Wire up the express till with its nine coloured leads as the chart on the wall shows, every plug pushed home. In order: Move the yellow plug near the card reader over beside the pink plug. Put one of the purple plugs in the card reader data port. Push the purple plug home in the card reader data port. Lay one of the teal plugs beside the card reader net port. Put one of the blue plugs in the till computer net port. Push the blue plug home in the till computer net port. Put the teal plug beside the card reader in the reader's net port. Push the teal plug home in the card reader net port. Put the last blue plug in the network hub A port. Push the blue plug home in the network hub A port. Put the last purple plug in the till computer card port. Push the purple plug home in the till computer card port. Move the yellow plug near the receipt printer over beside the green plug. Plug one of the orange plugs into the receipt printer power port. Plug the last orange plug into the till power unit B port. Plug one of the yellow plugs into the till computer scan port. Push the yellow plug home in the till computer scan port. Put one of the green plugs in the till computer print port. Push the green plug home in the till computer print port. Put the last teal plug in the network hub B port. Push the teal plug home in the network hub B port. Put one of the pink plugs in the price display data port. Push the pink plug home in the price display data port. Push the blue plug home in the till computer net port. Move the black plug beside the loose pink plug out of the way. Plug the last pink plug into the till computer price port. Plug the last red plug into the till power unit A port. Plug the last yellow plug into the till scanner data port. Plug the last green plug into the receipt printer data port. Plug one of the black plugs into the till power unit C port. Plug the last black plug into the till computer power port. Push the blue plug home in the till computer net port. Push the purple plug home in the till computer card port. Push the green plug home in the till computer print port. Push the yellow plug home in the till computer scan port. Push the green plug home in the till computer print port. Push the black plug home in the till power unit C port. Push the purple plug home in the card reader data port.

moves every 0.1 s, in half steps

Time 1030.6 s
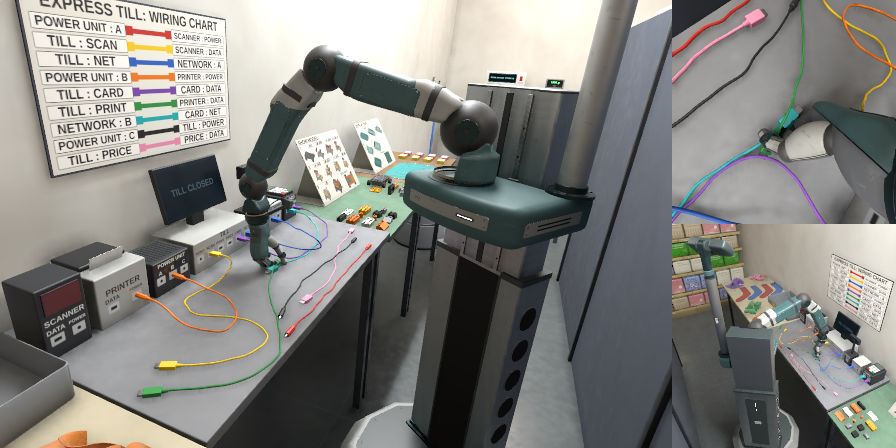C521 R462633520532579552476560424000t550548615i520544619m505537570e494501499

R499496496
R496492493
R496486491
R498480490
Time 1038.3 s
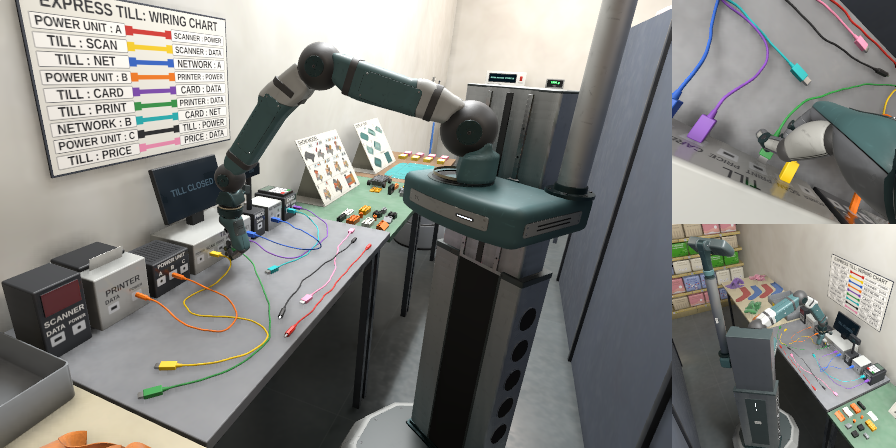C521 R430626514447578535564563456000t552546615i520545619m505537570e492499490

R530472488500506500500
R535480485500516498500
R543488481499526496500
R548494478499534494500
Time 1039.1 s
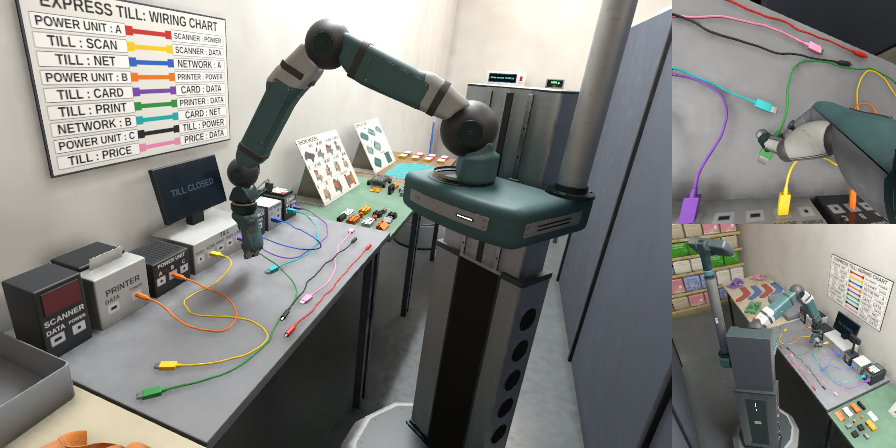C521 R445621507468580551542560432000t552546615i520545619m505537570e496489487

R500504485500542500500
R501504487500542500500
R501506487500542500500
R501506487500542500500
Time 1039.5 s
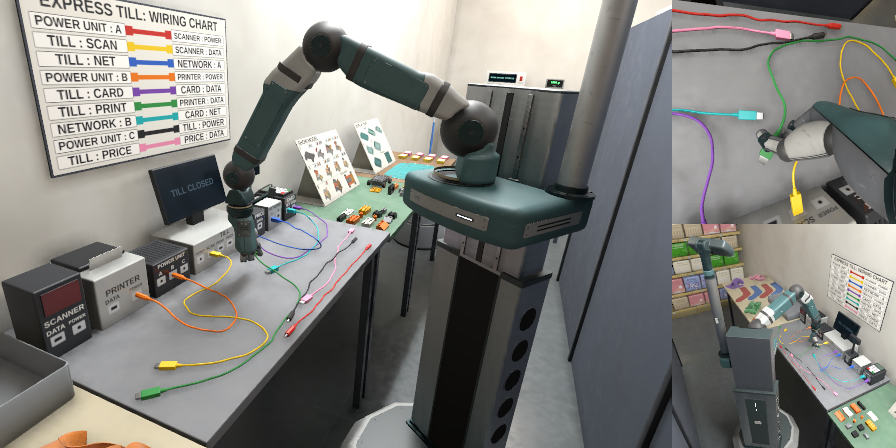C521 R446622504485580558519560423000t552546615i520545619m505537570e495491485

R501504487500542500500
R499504488500542500500
R499504488500544500500
R501506487500544498500
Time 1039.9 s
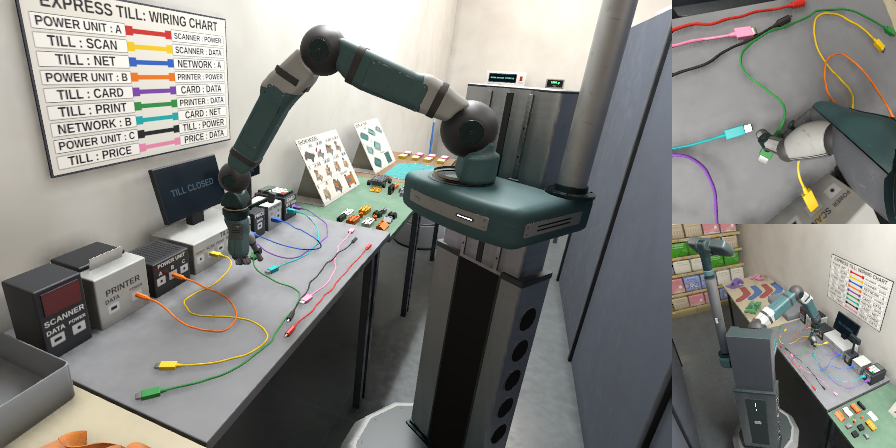C521 R447623502505580560494560420000t552546615i520545619m505537570e494493484

R501508489500542498500
R501510489500542498500
R501512489499542496500
R503512489500540494500
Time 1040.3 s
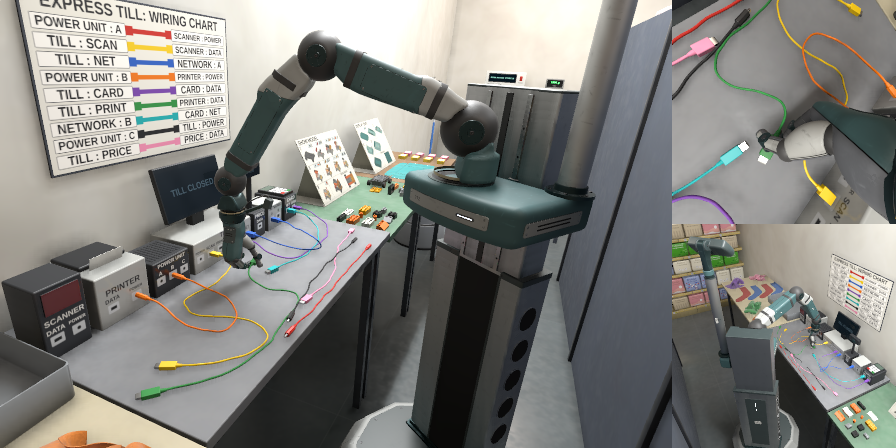C521 R448625499525580555470561426000t552546615i520545619m505537570e492496484

R504514491500540494500
R502512493500538494500
R511512503501534496500
R516510515501528498500
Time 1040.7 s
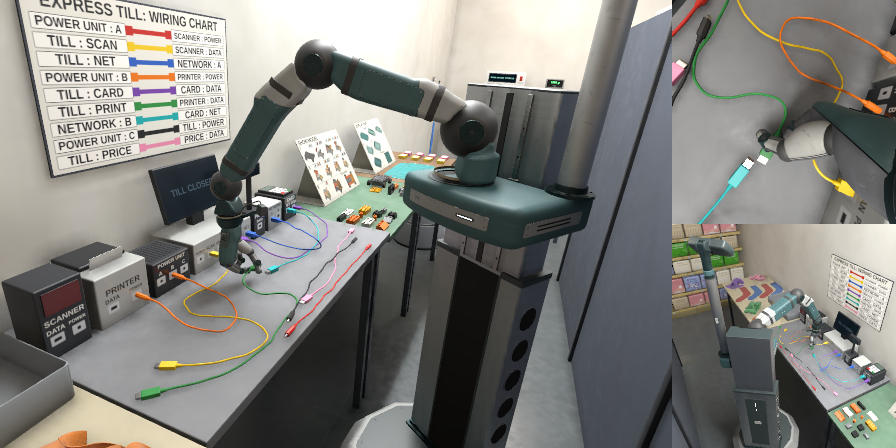C521 R450628497543578546454563437000t552546615i520545619m505537570e491499484

R523508525500518498500
R522504532500508498500
R523502533500504500500
R523500533500502500500
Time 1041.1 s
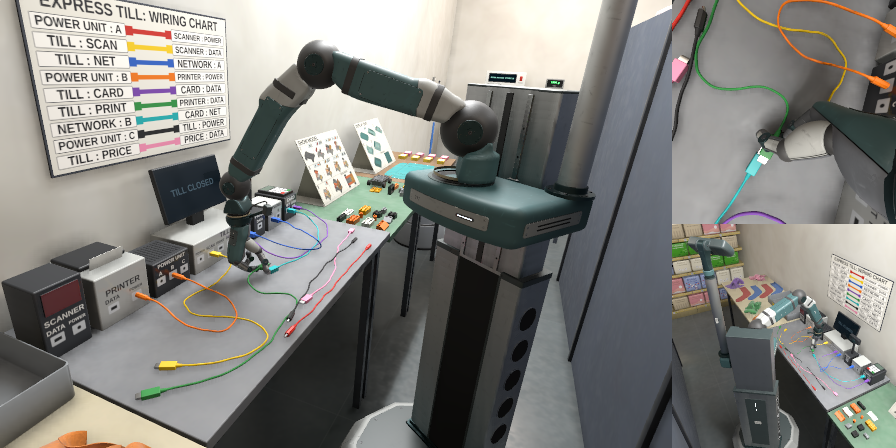C521 R455629503548577542449563442000t552546615i520545619m505537570e492499489

R522500532500502500500
R520502530
R513504519
R506508509
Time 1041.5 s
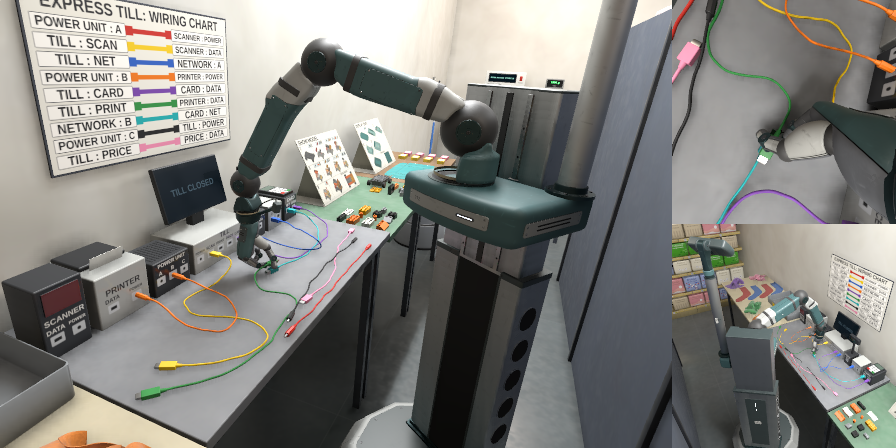C521 R459630509548578541448563442000t552546615i520545619m505537570e494498493

R502510501
R500510500
R500510500
R500510500
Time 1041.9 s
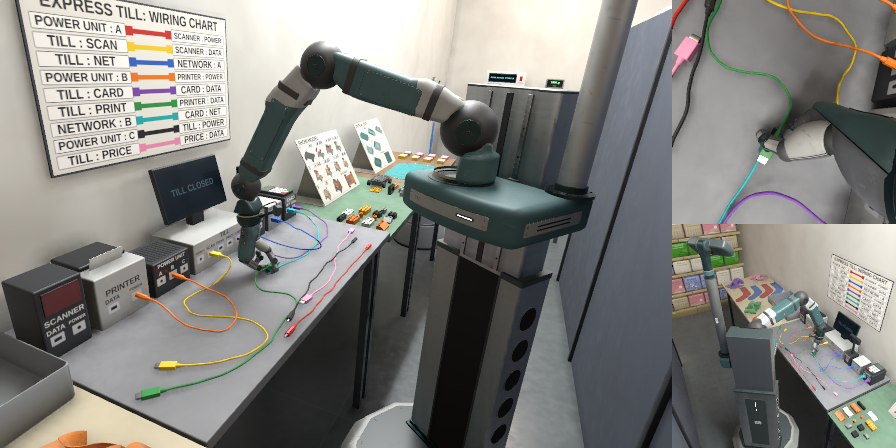C521 R459632510548578541448563442000t552546615i520545619m505537570e493500493

R500506500
hold
hold
R500502500t502503498
hold
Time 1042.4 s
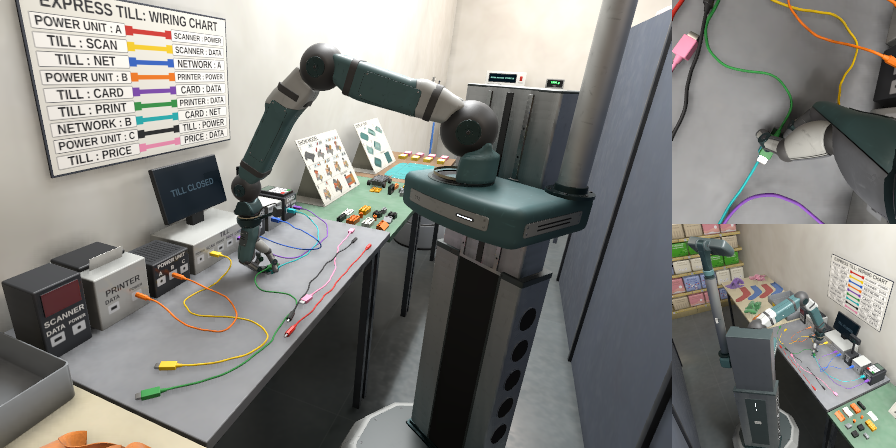C521 R459633510548578541448563442000t552546615i520545619m505537570e493500493

hold
Rt501502499i500499500
Rt501501500i500501501
Rt501500500
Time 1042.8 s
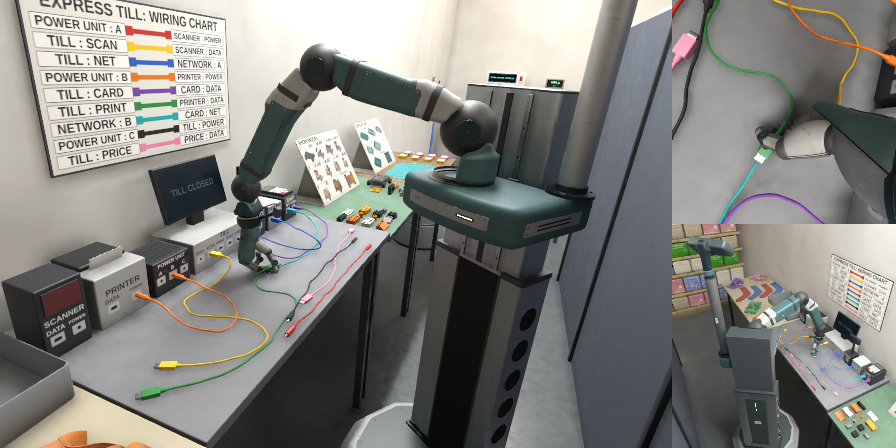C521 R459633510548578541448563442000t555547614i520543619m505537570e493501494

Rt501499500
Rt502502498i500499499
hold
hold
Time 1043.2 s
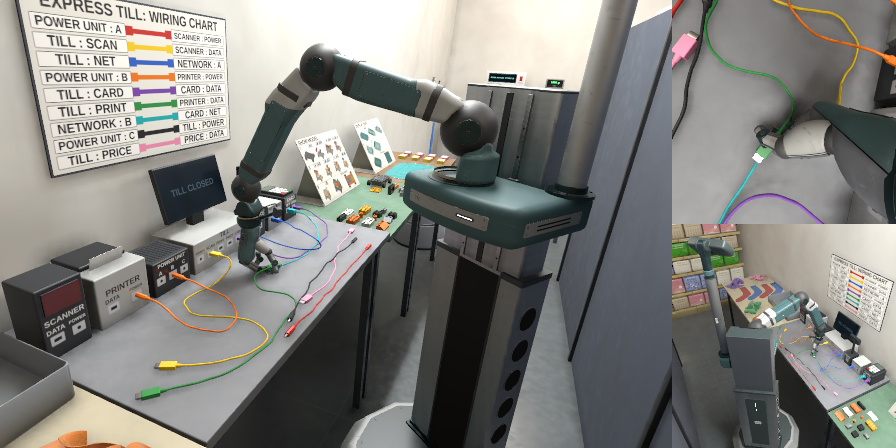C521 R459633510548578541448563442000t557547613i520543619m505537570e493501493

R498500500t506502497
Rt511502494i500501500
R497500503
hold
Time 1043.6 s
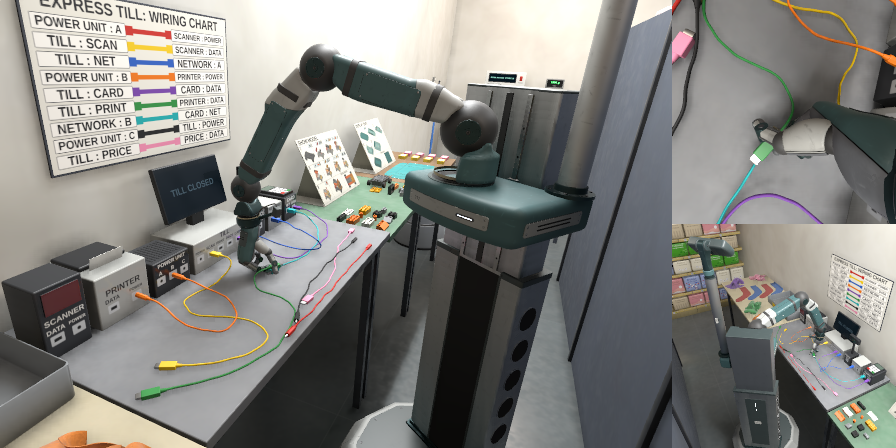C521 R459633510548578541448563442000t565550608i520543618m505537570e493501494

hold
hold
Rt490503505
hold
Rt491503504
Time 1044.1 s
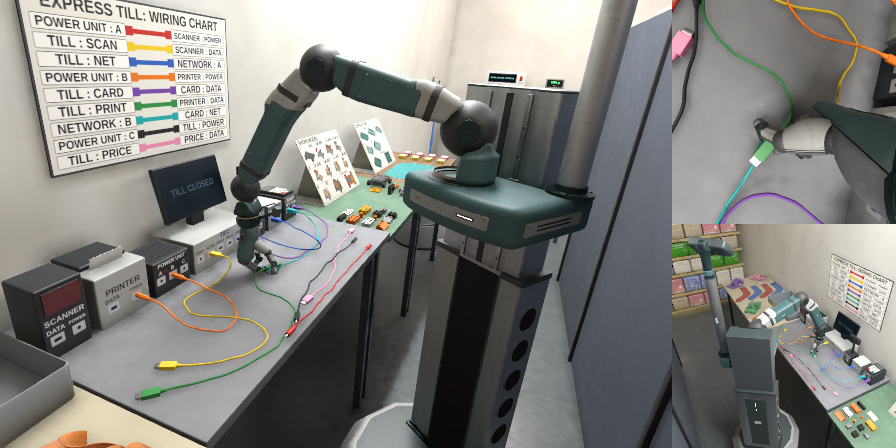C521 R458633510548578541448563442000t562552610i520543618m505537570e493501494

hold
hold
hold
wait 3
R500498500500502500500t500498501
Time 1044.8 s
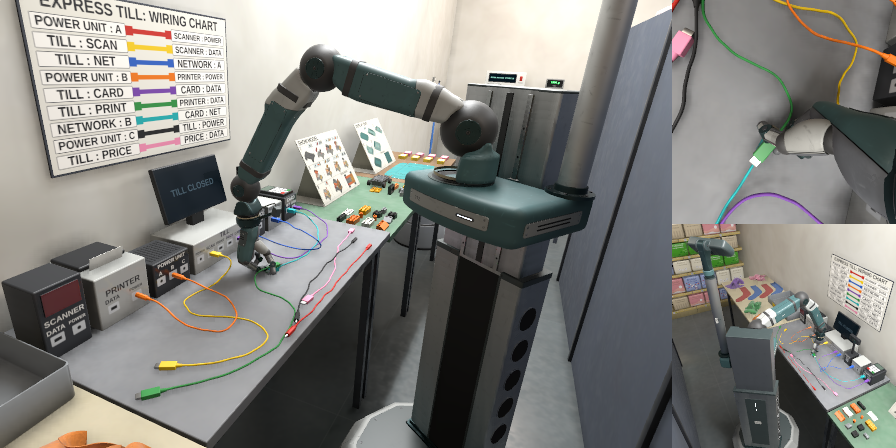C521 R458633510548578541448563442000t558554611i520544618m505537570e493501494

R500498500500504500500
R500498502500504502500
hold
R500498502500502502500
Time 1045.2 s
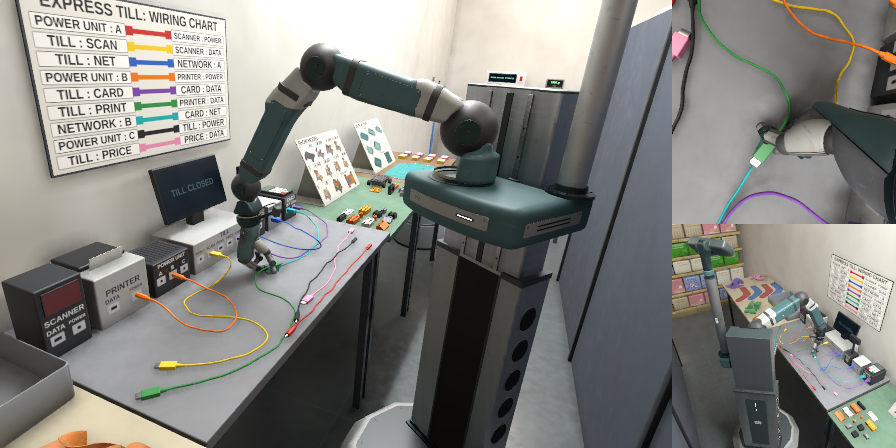C521 R458633510548578540446563443000t558552612i520544618m505537570e493500494

Rt500499500
R502498500500504502500
hold
R500498502500502502500
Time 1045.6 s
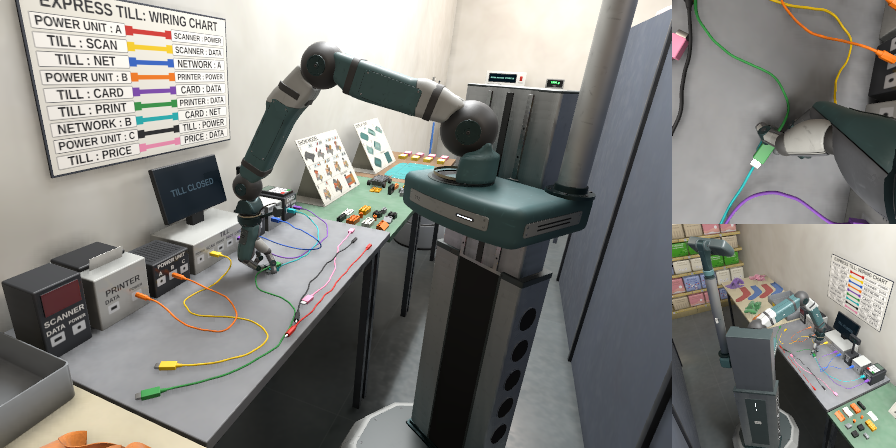C521 R459632510548578540444562445000t558551612i520544618m505537570e493500494

R500498502500502502500t500501500
R500498500500504502500
R500498500
R500498500500502500500
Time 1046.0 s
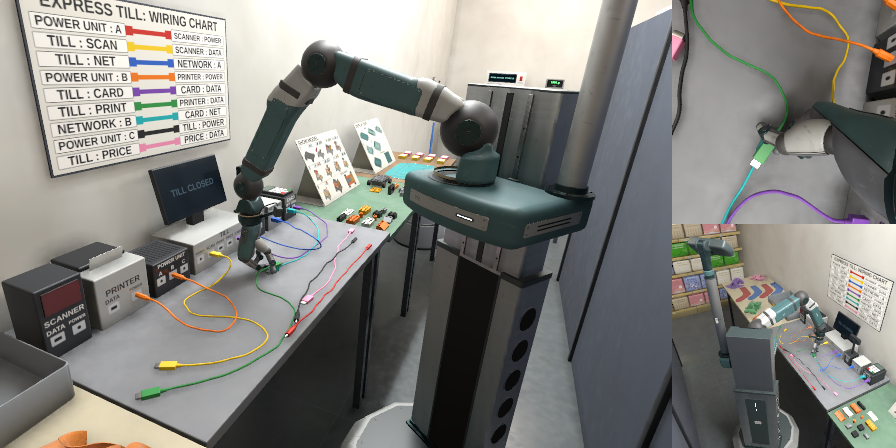C521 R459632511548579539443562446000t558552612i520544618m505537570e494499494

R500500502500502502500t500499500
R500498502500504502500
hold
R502498500500502502500
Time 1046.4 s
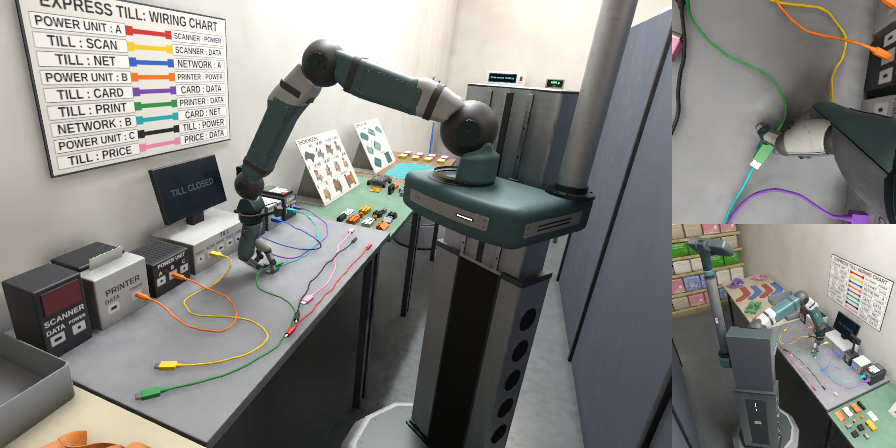C521 R459632511548579538441562448000t558551612i520544618m505537570e494498494

R502500500500502502500t500501500
R500498502500504502500
R500498502
R503498503500502500500
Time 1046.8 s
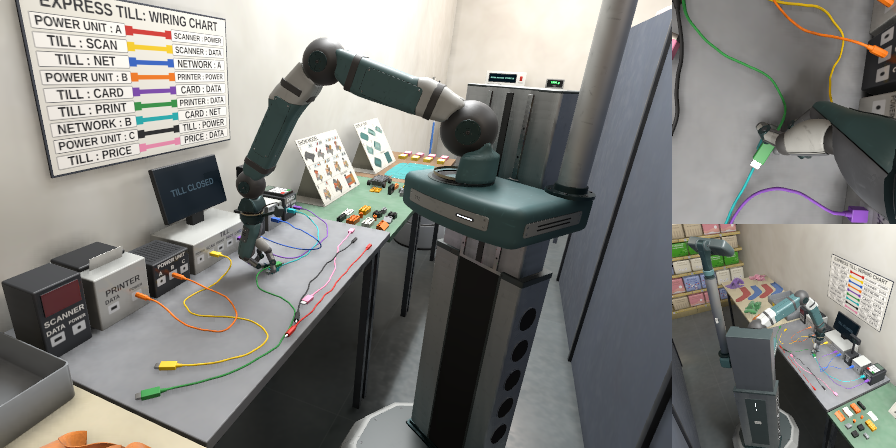C521 R459631511548579537439561449000t558552612i520544618m505537570e494498494

R508500506500502500500t500499500
R508500508
R508500508500502500500
R510500506
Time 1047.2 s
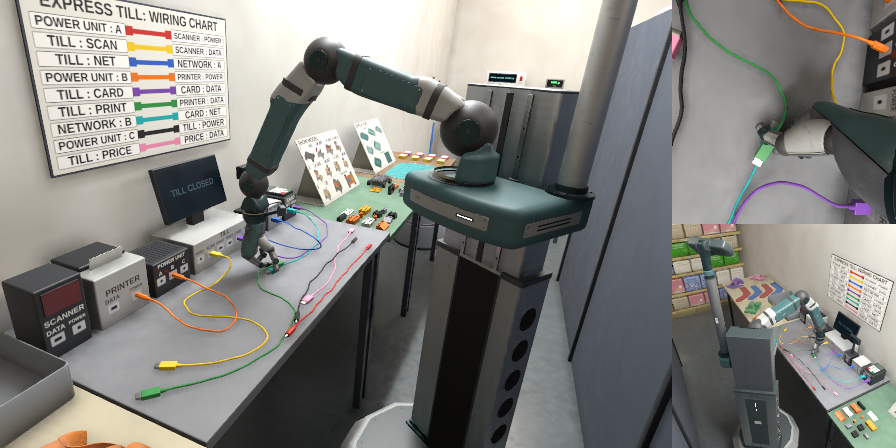C521 R461631513549579537438561450000t558551612i520544618m505537570e495497496

R509500502500502500500t500501500
hold
hold
Rt500499500
Rt500499500
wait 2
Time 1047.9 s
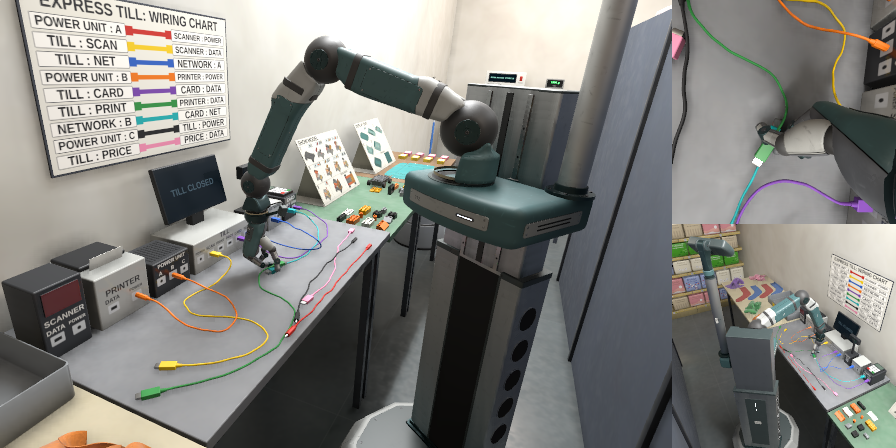C521 R462631513549579536438561451000t558552612i520544618m505537570e495497496

Rt500501500
hold
hold
hold
Rt500499500
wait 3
R497500503t500501500
R495500505
R498500507
